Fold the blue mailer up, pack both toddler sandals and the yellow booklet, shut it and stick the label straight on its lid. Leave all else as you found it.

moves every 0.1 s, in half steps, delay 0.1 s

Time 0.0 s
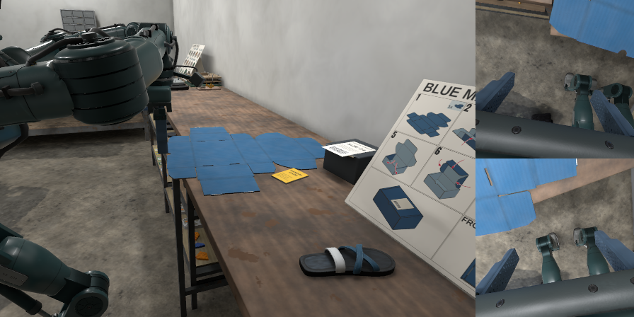C522 R459555411500600501524501403110e462511336 L427552495500600500524500403110e355510514

hold
B503502502
B510508507
B520517514
B530524520
B536530525
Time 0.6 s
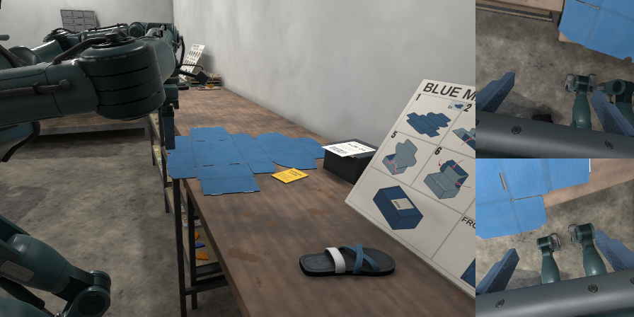C522 R464555422500600501527501404110e469511347 L428552505500600500528500404110e356510521

B539532527
B539532528
B536529525
B530525521
B521518516
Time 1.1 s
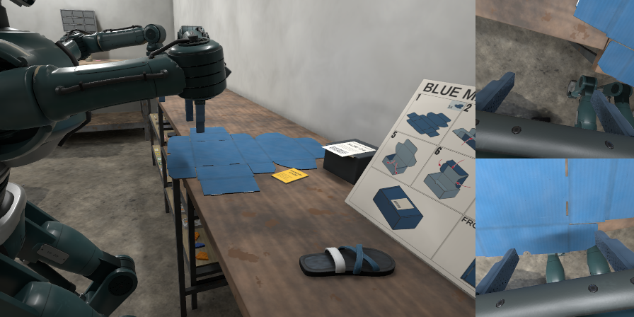C522 R474555453500600501536501407110e487511379 L431552533500600500537500407110e358510541

B512510509
hold
hold
hold
hold
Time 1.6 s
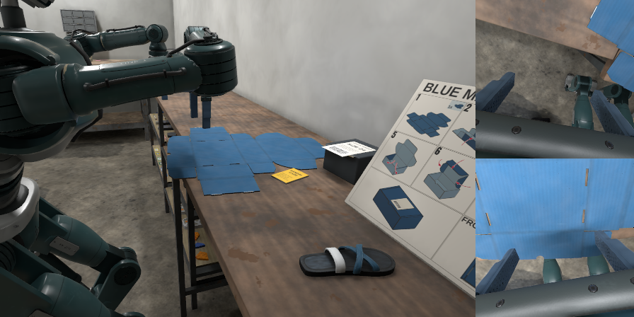C522 R475555458500600501538501407110e489511384 L431552536500600500539500408110e357510545

hold
hold
R498510482500502500460 L511512488500502500460
R497520462500504500460 L523524477500504500460
R497528444498506499460 L533532467502506501460
R497532437497506501460 L538536463502508501460
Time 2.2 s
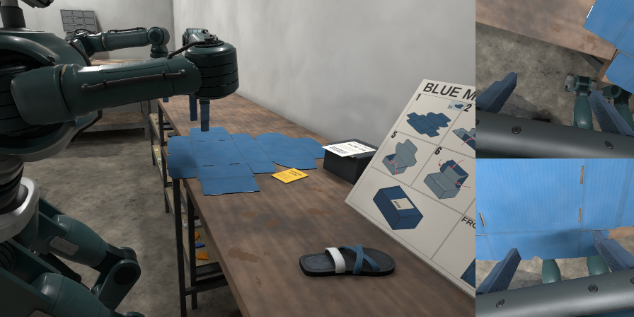C522 R475558452500600501536501407096e491513377 L434555533499600500537500407095e362507545

R495534436497508501460 L542538461501508498460e547494503
R495534436497508501460 L542538461501510498460e548494501
R495534436497508501460 L539538461500510500460e553488498
R497534434497510501460 L539538461500510500460e554486496
R497534434497510501460 L539540461501510498460
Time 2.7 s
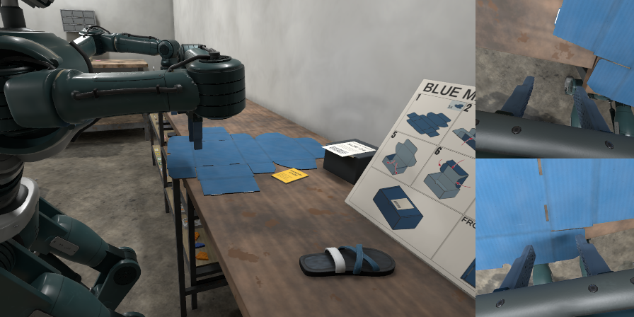C522 R474567435501600499529499404050e493518361 L445566523499600501529502404049e376504545

R497536437497508501460 L538542463503510499460
R497540442497508501463 L533544467503508499464
R495542451498508499500 L528544473500506500500
R497542469498506499500 L516540484500506500500
R499536487 L506534495
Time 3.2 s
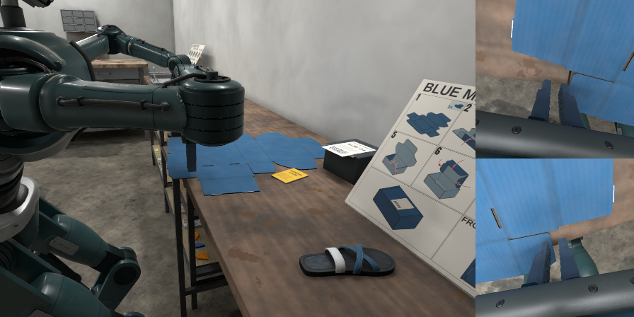C522 R473576421501600497521497402009e491522349 L454576515499600503522503402008e388504543

R499528497500502500500 L500526500500502500500
R500520500500502500500 L499518502500502500500
R500510500 L500510500
hold
hold
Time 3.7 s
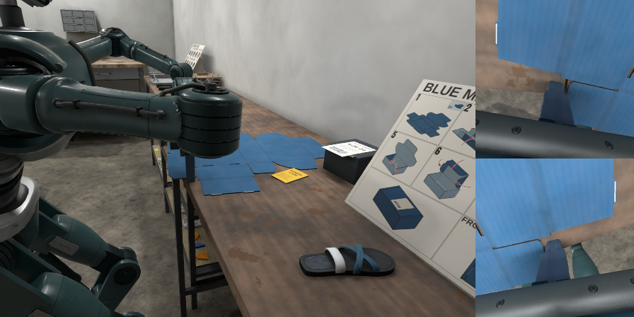C522 R473582419501600497520497402000e491525347 L455582514499600504520504402000e390506543

R499504502 L501504496497500501500
R497500505502500501500 L501500491496500499500
R495500511 L503500485e505492496
R496500517e504492515 L503498482
R498498513e503494514 L502498487
R499494509502500501500e501494506 L501494496
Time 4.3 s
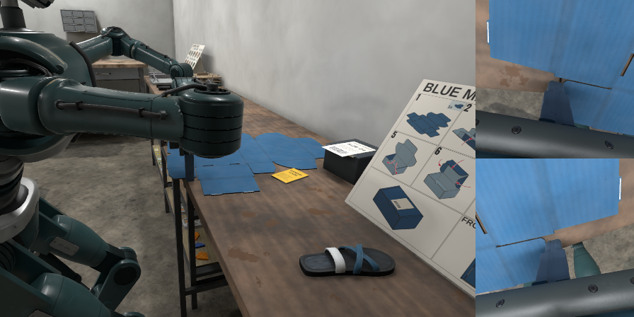C522 R473582421501600497519497402000e491525349 L455581512499600502520502402000e391505542

R499482509e501492503 L502482494496500499500
R498470511506500502500e500490500 L502470489494500498500
R497460518511500502500e499486494 L504460483489500498500e493496500
R497462518515500503500 L503464482487502498500e486498503
R500476500 L499478502489502498500
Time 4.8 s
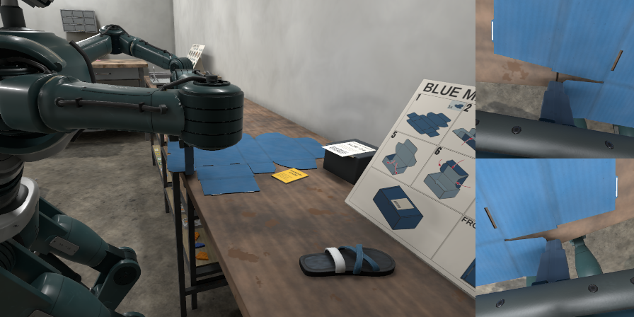C522 R472575422500600501519501402000e491522348 L456575510500600498520498402000e389503543

R505502479 L495500521
R505532479500500500500 L495532521500500500500
R500554493 L498556506
R497544508502498501500 L503544492498500499500
R499516516509500501500 L505514486492500497500
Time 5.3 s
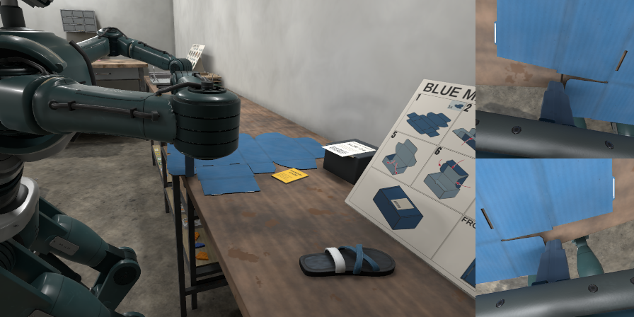C522 R473580419499600504519504402000e490525344 L455580513501600496519496402000e387506544

R497492515527500504500 L503492485475500495500
R498482513543500508500 L502482489459500493500
R497472518549500510500 L501472484451500490500
R496466524549500510500 L504468476451500490500
R494464533539500507500 L506466467461500493500
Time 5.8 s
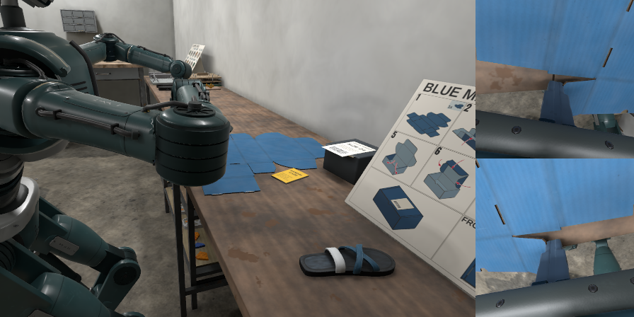C522 R472578423493594534518535408000e484530328 L456577509507594466518465408000e379513546

R493466539525500505500 L507466461475500495500e496496499
R491470545513500502500e514490522 L508470457487500498500
R491478548e523488545 L509476452
R492488550 L510488451
R490500549 L510500451
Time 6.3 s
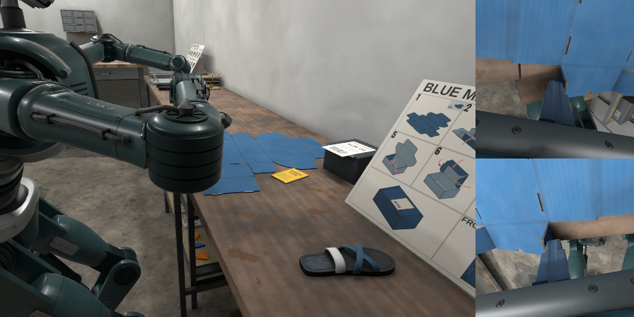C522 R470570434491587549517550415000e487529335 L458570498510587451517450415000e382510545

R493510546491500499500 L509510452509500501500
R492518543481500496500 L509518455519500504500
R494526537475500495500 L507526461525500505500
R494532530470500494500 L506530470528500505500
R497532522468500493500 L503532478531500504500
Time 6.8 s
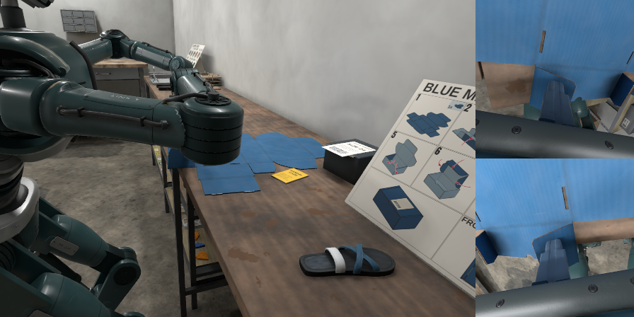C522 R468574446493593535518536408000e492528357 L460574487507593465519464409000e394506542

R497530515470500494500 L503530485530500506500
R500522507476500496500 L501522491524502504500
R501512503485500497500 L499512497515500503500
R500506500492500497500 L500506500509500501500
L500502500e506492495
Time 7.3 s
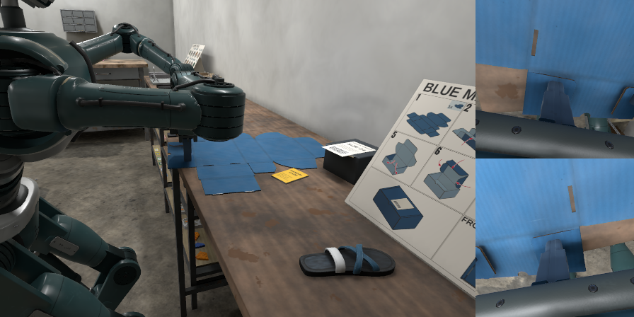C522 R467580449498599514519514403000e492526370 L461580484503599486520486403000e404501537

L500502500e501494498
Le501498498
hold
R500496500 L500494500
R500460500499500502500e502472501 L500458500
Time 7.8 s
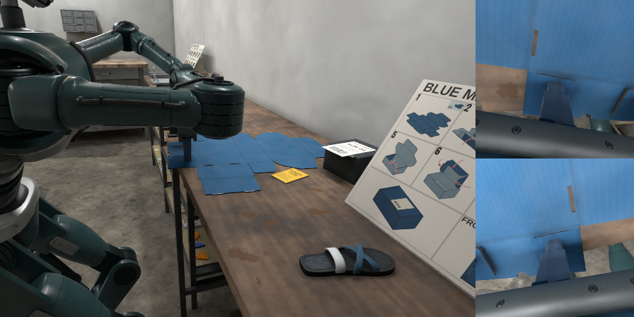C522 R467580449498599514519514403000e492526370 L461580484503599487519487403000e404500536

R507420497497500501500 L505420506502500501500
R534408487494500498500 L525410527506500502500
R564424474493500500500 L551424550509500501500
R593462464493500500500 L573462570509500501500e524488483
R610498457491498499500 L586500584509498501500e540504481
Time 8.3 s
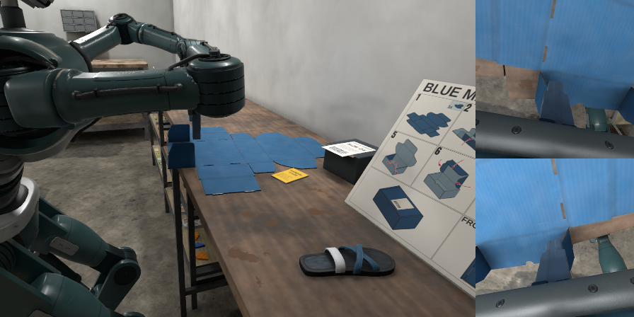C522 R480561444498600509519509402000e492516365 L470561494502600492519492402000e404494534

R618516455489498498500 L590518591511498502500e552516478
R619520454491500499500 L592522592511500502500e558522472
R615524453492500497500 L591526590509500501500e563532468
R611532455492500497500 L585534585510500500500e567536463
R583558468492500497500 L564562566510500500500
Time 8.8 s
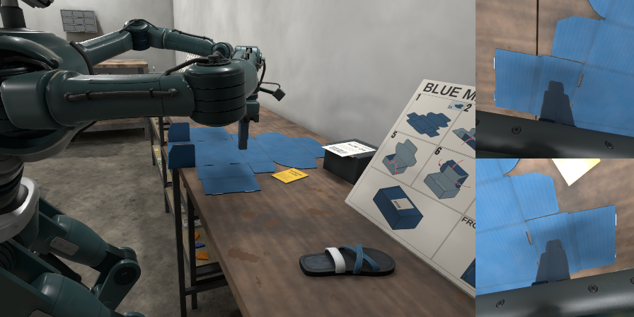C522 R511567431499600500520500402000e493518359 L494566517500600499520499402000e420501526

R552582480494500498500 L541584543509500501500
R524576490495498497500 L520578524
R507552497 L507556507504500498500
R499524502498500499500 L500528500
R499508502
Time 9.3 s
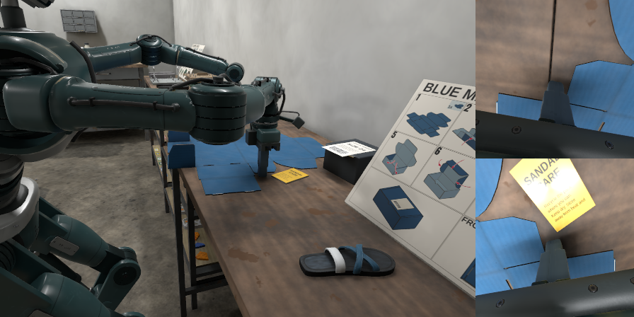C522 R519582429501600497520496402000e493525360 L500581523500600503520503402000e427511523

hold
hold
R498506511502500501500 L502506487497500501500
R497504518503500502500 L503504478
R497500518 L505500479497500501500
R498494511 L504494488
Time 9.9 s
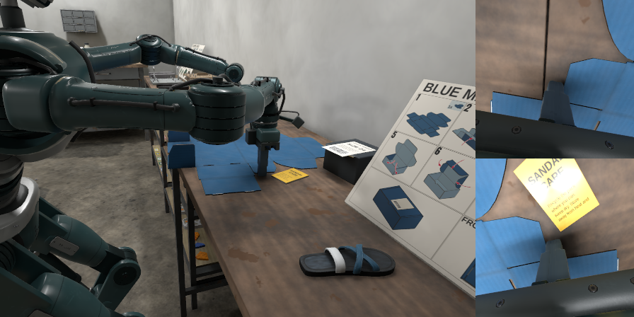C522 R519582430500600497520497402000e493525361 L500581521500600503521503402000e427511523

R499482509504500501500 L503482492496500499500
R496468512507500500500e501480496 L502468489494500498500
R493460517512498501500 L504460483489500498500e496480499
R495460518513498502500 L503462482487500498500
R498476499511500502500 L500478500
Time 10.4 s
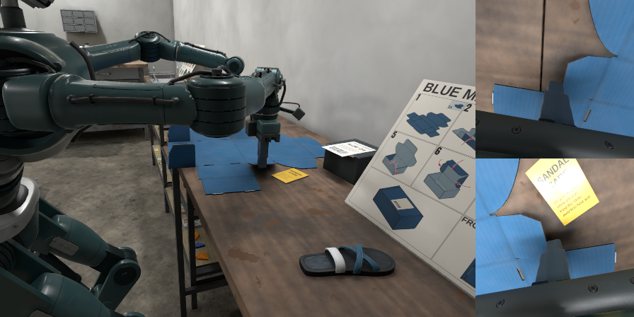C522 R518575432500600503521503402000e493521360 L500574519501600497521497402000e426507523

R503498478 L495502521
R503532478500500500500 L495534521500500500500
R501556496 L498556506
R499546509502500501500 L503544492498500499500
R497514515508500503500 L505514486492500497500
